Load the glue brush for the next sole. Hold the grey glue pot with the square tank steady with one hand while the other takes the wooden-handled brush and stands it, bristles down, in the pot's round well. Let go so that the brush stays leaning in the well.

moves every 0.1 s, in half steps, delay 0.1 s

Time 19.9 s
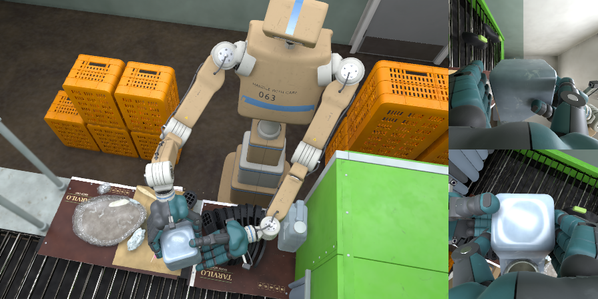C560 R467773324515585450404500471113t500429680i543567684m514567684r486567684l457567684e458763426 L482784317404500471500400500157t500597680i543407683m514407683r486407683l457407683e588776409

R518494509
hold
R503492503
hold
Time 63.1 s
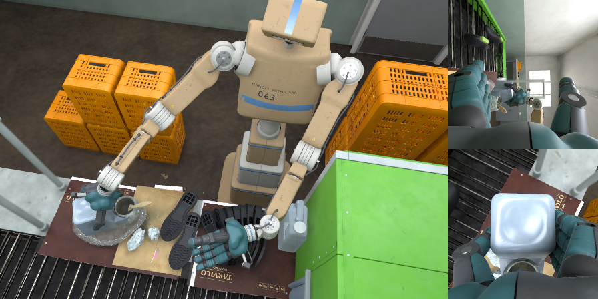C560 R372822364452587486471500596113t500428681i543567684m514567684r486567684l457567684e440768450 L482784317405502470498400502157t500596680i543407684m514407684r486407684l457407684e588777410

R496548512
R503536508500502500500
R506524506
R506512504
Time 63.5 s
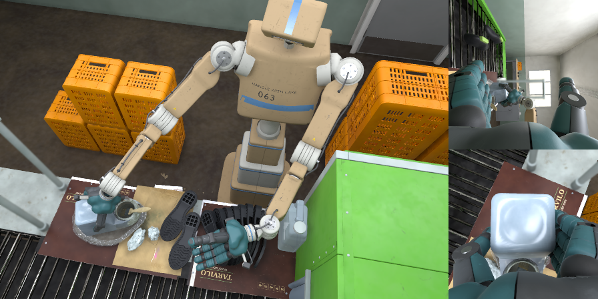C560 R369834365451587488476500597113t500428681i543567684m514567684r486567684l457567684e443770447 L482784317405502470498400502157t500596680i543407684m514407684r486407684l457407684e588777410

hold
R506492504
hold
hold
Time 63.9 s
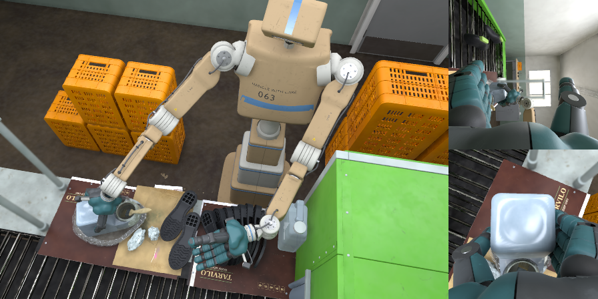C560 R369835365451586488476500597113t500428681i543567684m514567684r486567684l457567684e444770446 L482784317405502470498400502157t500596680i543407684m514407684r486407684l457407684e588777410

hold
hold
R506486506 L505494507501500502500
L505494507501500504500
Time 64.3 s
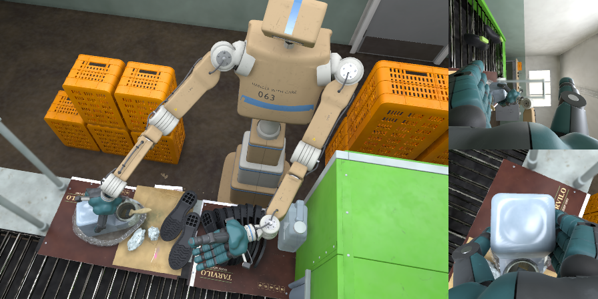C560 R369835365451586488476500597113t500428681i543567684m514567684r486567684l457567684e444770446 L482784317404501470498400502157t500596680i543407684m514407684r486407684l457407684e588777410

R504486505
R504490505
hold
hold
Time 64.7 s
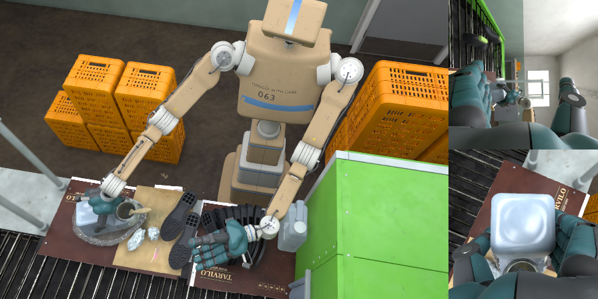C560 R369835365451586488476500597113t500428681i543567684m514567684r486567684l457567684e444770446 L482784317405500470499400501157t500596680i543407684m514407684r486407684l457407684e588776410

R506492506
R506498506
R506502506
R506502504
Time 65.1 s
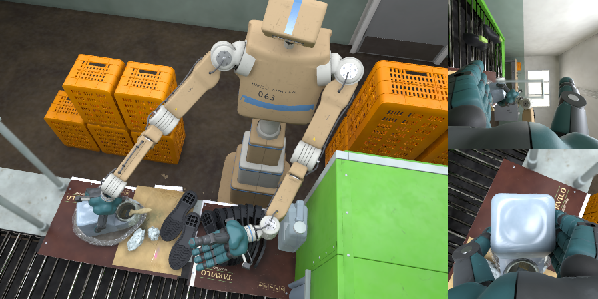C560 R370836365451586488476500597113t500428681i543567684m514567684r486567684l457567684e444770446 L482784317405500470499400501157t500596680i543407684m514407684r486407684l457407684e588776410

R506500504
R506500504
R505502507
R506500506
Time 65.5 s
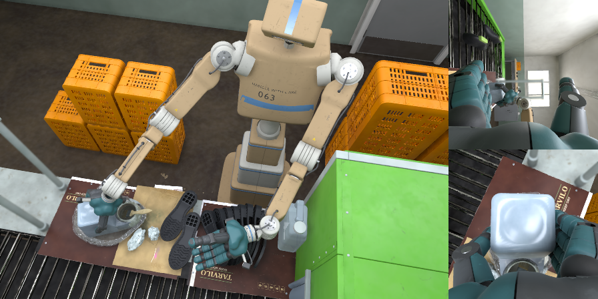C560 R369838365451586488476500597113t500428681i543567684m514567684r486567684l457567684e445771445 L482784317405500470499400501157t500596680i543407684m514407684r486407684l457407684e588776410

R506500506
R506502506
R506504506
R506506506
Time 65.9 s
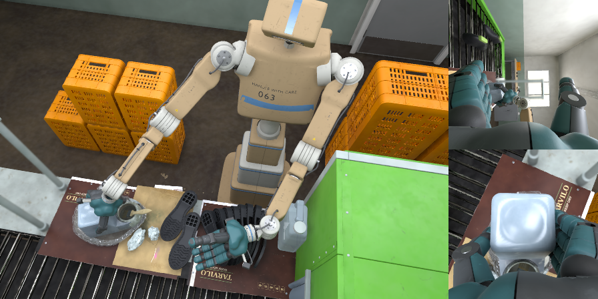C560 R369840365451587488476499597113t500428681i543567684m514567684r486567684l457567684e445770444 L482784317405500470499400501157t500596680i543407684m514407684r486407684l457407684e588776410

R507508508
R506494506
hold
R505494507 L505494507
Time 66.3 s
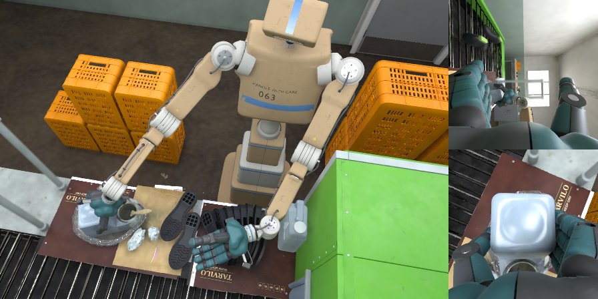C560 R370840365452587489476499597113t500428681i543567684m514567684r486567684l457567684e446769443 L482784317405500470499400501157t500596680i543407684m514407684r486407684l457407684e588776410

hold
hold
hold
Rt500514501i500493500m500494500r500494500l500494500
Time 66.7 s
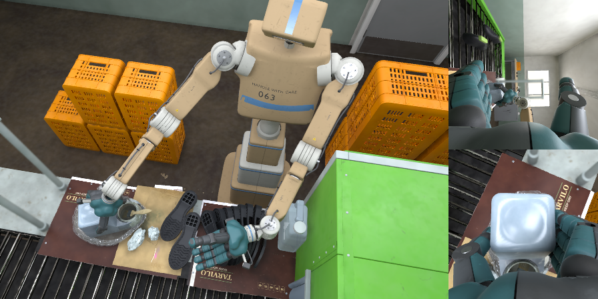C560 R370840365452587489476499597113t500428681i543567684m514567684r486567684l457567684e446770443 L482784317405500470499400501157t500596680i543407684m514407684r486407684l457407684e588776410

Rt500502500i500499500m500499500r500499500l500499500
Rt500499500i500501500m500501500r500501500l500501500
Rt500499500i500502500m500502500r500502500l500502500
Rt500499500i500502500m500502500r500502500l500502500
